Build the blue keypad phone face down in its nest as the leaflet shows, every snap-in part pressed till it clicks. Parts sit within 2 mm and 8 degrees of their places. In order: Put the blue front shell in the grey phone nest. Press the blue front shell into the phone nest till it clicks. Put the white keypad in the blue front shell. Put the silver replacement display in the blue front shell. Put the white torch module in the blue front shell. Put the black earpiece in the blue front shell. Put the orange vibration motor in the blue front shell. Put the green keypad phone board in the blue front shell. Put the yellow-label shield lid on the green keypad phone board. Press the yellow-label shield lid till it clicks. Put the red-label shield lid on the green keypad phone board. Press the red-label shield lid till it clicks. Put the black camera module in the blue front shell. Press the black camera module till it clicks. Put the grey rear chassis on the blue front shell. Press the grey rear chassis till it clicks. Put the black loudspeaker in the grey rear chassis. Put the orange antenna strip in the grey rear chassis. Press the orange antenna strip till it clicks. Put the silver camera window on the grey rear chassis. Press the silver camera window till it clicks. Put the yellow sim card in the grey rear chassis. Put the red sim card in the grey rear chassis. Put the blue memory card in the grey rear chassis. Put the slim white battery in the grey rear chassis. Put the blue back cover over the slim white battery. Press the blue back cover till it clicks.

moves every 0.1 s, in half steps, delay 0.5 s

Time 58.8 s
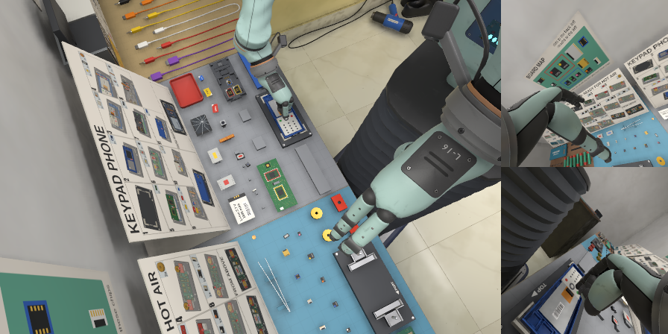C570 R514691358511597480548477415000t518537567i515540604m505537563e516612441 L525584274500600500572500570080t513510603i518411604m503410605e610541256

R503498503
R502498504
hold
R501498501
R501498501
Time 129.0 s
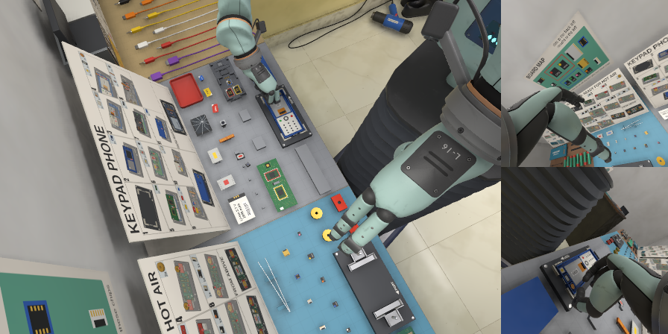C570 R503692370500600500563500423005t514526591i515552592m506536562e498583417 L525584274500600500572500570080t513510603i518411604m503410605e610541256

Rt510505502i499508503m499501505
Rt529518499i499530508m498510528
Rt538533490i502549502m497547543
Rt529543478i507552489m499583522
Rt508545471i507535485m500580494
Rt493531479i506516489
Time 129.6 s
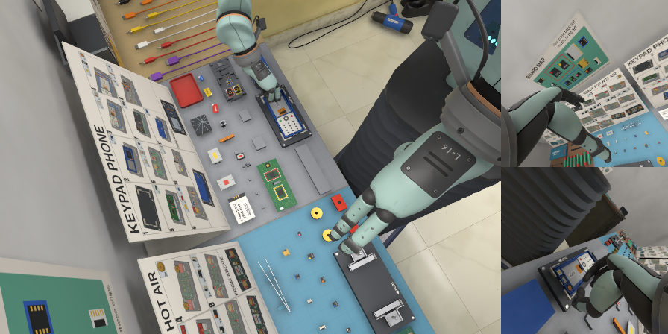C570 R503690370500600500563500423005t515526591i515553592m506536562e498582418 L525584273500600500572500570080t513510603i518411604m503410605e610541256

Rt489517488m501511492
Rt495502500i499494506m500495504
Rt497489508i493469520m499464516
Rt491475512i493442522m500427502
Rt481465508i496433510m502424471
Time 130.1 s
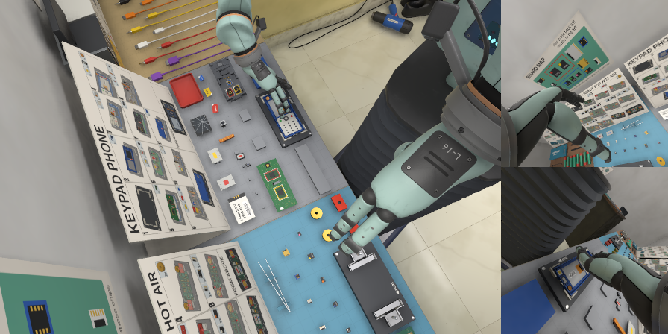C570 R503690370500600500563500423027t558578567i520614587m503620594e498582419 L525584274500600500572500570080t513510603i518411604m503410605e610541256

Rt474463498i498457501m502452461
hold
Rt488487497
Rt495495498i500497500m500499497
R503498500497502500500t497497498m500500496
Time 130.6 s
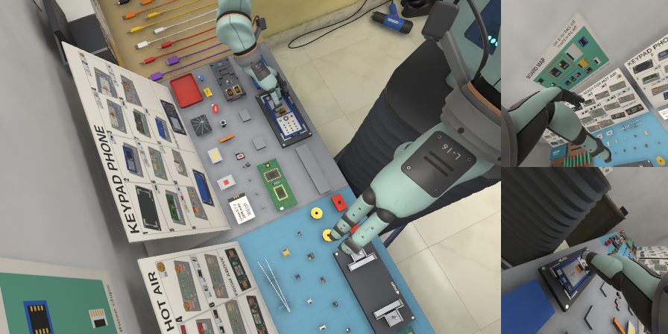C570 R503690370500600500563500423000t543570573i515575608m503567602e498582418 L525584274500600500572500570080t513510603i518411604m503410605e610541256

R504500504488510492500i501496499
R505502510479520484500
R502504513475522483500
R501504511475520486500
R502504504484514494500
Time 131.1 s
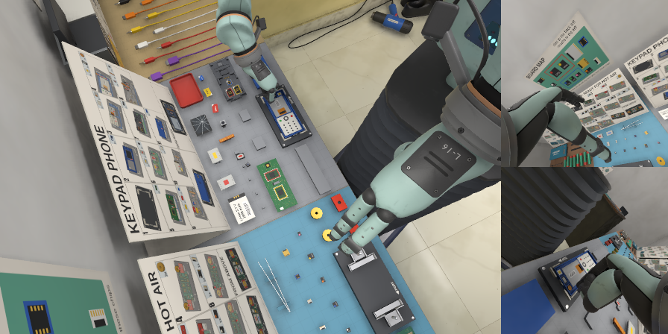C570 R503690370500600500563500423000t519539569i514544606m505537566e498582418 L525584274500600500572500570080t513510603i518411604m503410605e610541256

R503506500
R504504498
R503504500500500500500
hold
hold
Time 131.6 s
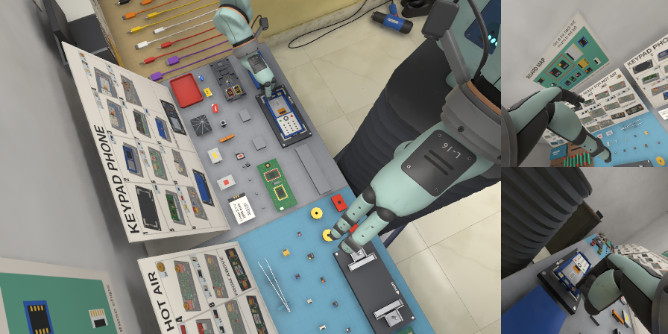C570 R503692372511597480548477415000t518537568i515541605m505537563e501589425 L525584274500600500572500570080t513510603i518411604m503410605e610541256

R506498500
R507498498
hold
R506496497
hold
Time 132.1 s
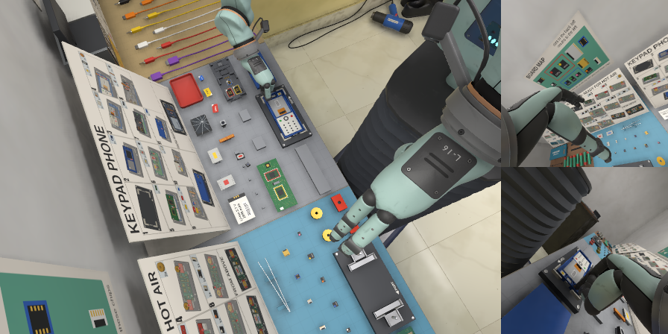C570 R504694372511597479547476415000t518537568i515541605m505537563e501591425 L525584273500600500572500570080t513510603i518411604m503410605e610541256

hold
R501494501
R501490501
R500492503
R497496503
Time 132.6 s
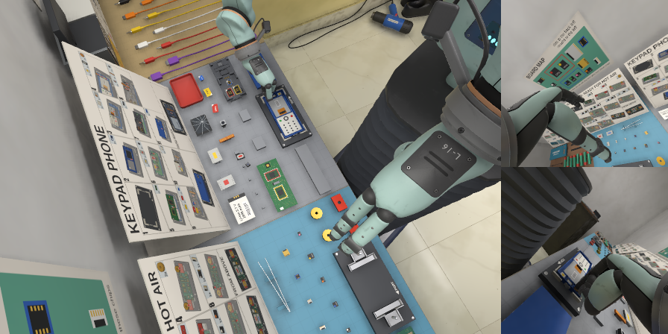C570 R505694371511597479547476415000t518537568i515541605m505537563e501591425 L525584274500600500572500570080t513510603i518411604m503410605e610541256

R499500501
R503502500
R503500500
R503498500
R504498498
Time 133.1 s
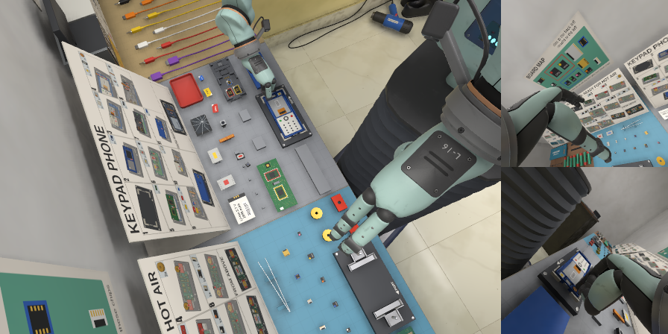C570 R504693372511597479547476415000t518537568i515541605m505537563e501590426 L525584274500600500572500570080t513510603i518411604m503410605e610541256

hold
R507498498
R507496498
hold
hold
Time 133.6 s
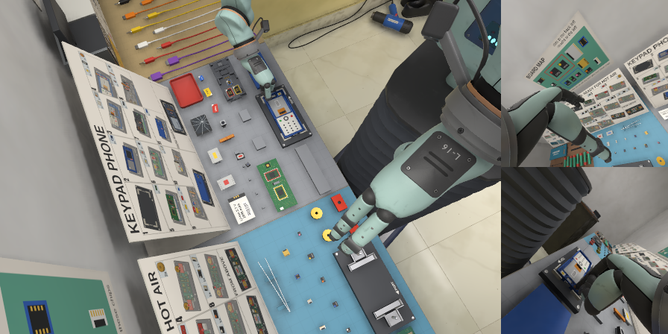C570 R504694372511597479547476415000t518537568i515541605m505537563e501591425 L525584274500600500572500570080t513510603i518411604m503410605e610541256

R503494500
R501490501
R499492501
R499496501
R499500501
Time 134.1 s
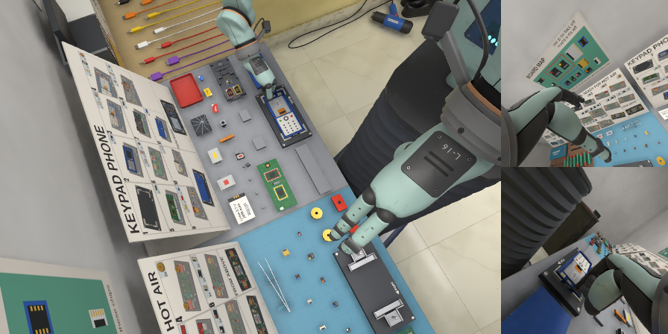C570 R504694371511597479547476415000t518537568i515541605m505537563e501591425 L525584274500600500572500570080t513510603i518411604m503410605e610541256

R501502501
R503502500
hold
R504496498
R507496498
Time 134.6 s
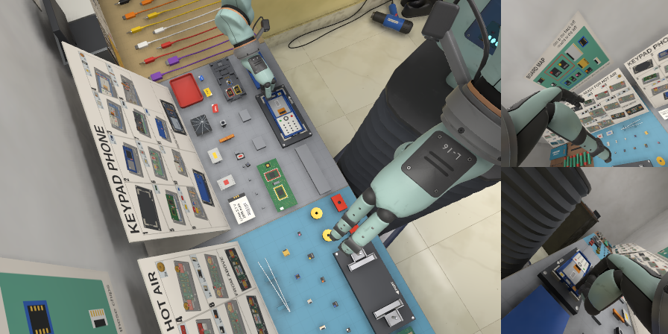C570 R504693372511597479547476415000t518537568i515541605m505537563e501590426 L525584274500600500572500570080t513510603i518411604m503410605e610541256

hold
R506498500
hold
R504496498
R503492500
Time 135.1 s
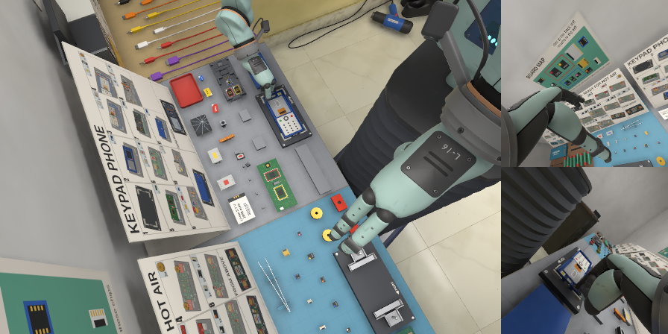C570 R504694371511597479547476415000t518537568i515541605m505537563e501591425 L525584274500600500572500570080t513510603i518411604m503410605e610541256

R500488500
R494484497506500503500
R490480493509500505500
R493484493507500504500
hold
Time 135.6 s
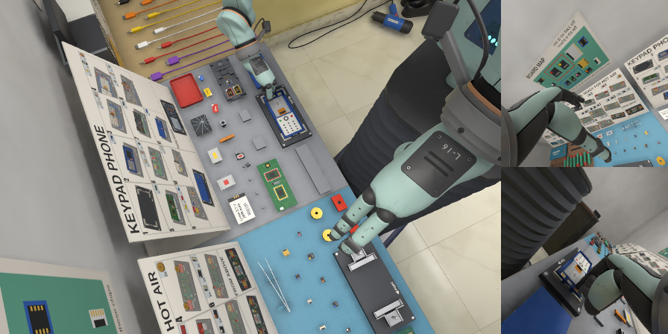C570 R505694371511597479547476415000t518537568i515541605m505537563e501591425 L525584274500600500572500570080t513510603i518411604m503410605e610541256

hold
hold
R494496495506498505500
R484496488513498509500
R488496492510500507500
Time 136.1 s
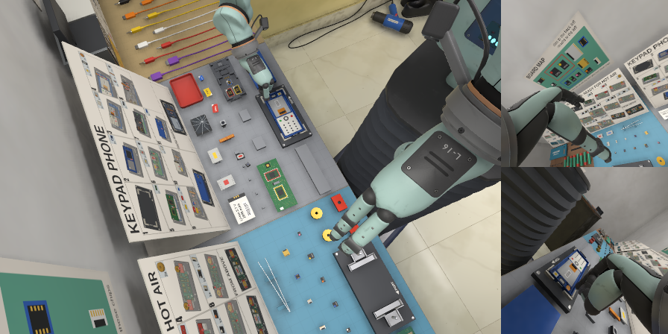C570 R502690370509598484548482414000t518537568i515541605m505537563e501587425 L525584273500600500572500570080t513510603i518411604m503410605e610541256

hold
hold
hold
hold
Rt500500506i499507502
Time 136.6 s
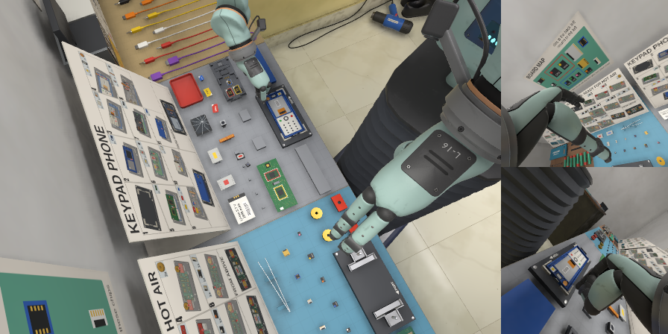C570 R500690369505599490549489414000t518537568i515541605m505537563e501586424 L525584274500600500572500570080t513510603i518411604m503410605e610541256

Rt498492524i498518503
Rt496472535i498535502
Rt496457528i499541498
Rt497462513
Rt499476500
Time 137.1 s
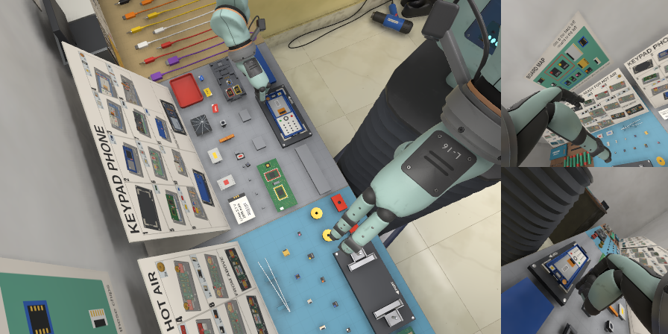C570 R500690369505599490549489413000t518538569i514542605m505537563e500586423 L525584274500600500572500570080t513510603i518411604m503410605e610541256

Ri500507498
hold
Rt500501500i500499500
R504496490501506499500t500508500i500493500
R506496478503518500500t500511496i500488494
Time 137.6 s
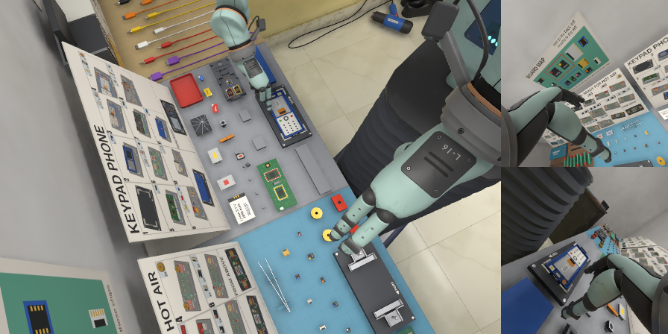C570 R500690369505599490549489413052t513496605i513584605m505537563e500586423 L525584273500600500572500570080t513510603i518411604m503410605e610541256

R509496460503534500500t500514489i500486487
R514496440503550497500t500512487i500489487
R515496427504560496500t500511491i501491493
R516498423504564496500t500510496i501491498
R518498424504566496500t500502499i500500499
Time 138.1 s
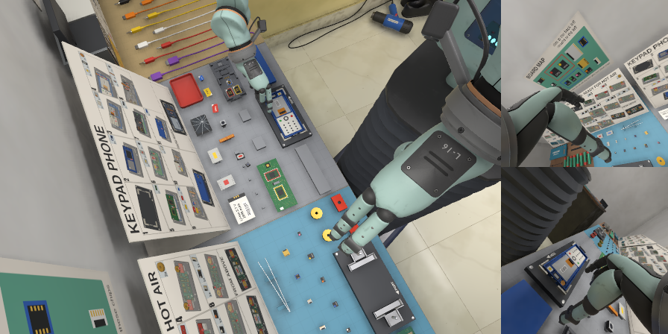C570 R500690368505599491545490411051t513496604i513582605m505537563e500586423 L525584274500600500572500570080t513510603i518411604m503410605e610541256

R516498426504568496500t500500499i500499499m500500499
R515500424503568494500t500503499i500497500e512598492
R513504423500568494500e508600470
R515506421498568496500e512608454
R515508421498568496500t500499500e517612440
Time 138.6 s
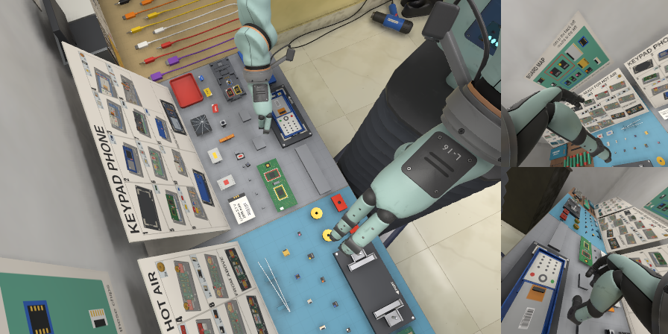C570 R503691350505600493496493400023t513514591i514563592m505537563e501593424 L525584273500600500572500570080t513510603i518411604m503410605e610541256

R515508424498566496500t500499500e525608428
R516508428498564496500e534600420
R516504441499552499500i500499500e535578429
R512502460497536500500t501502500m500500501
R506500478499520501500t500501500m501500500
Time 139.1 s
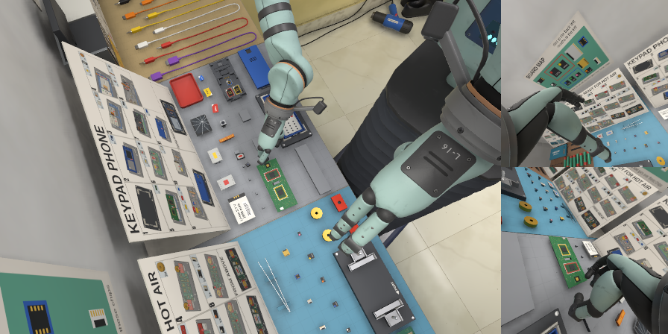C570 R506693329507599492437498423019t513517590i514561591m505537562e504619420 L525584274500600500572500570080t513510603i518411604m503410605e609541256

R502498491m500500499
Rt500501500i500501500m500499500
R501498501500500500500m500500501
Rm500500501
R503496500
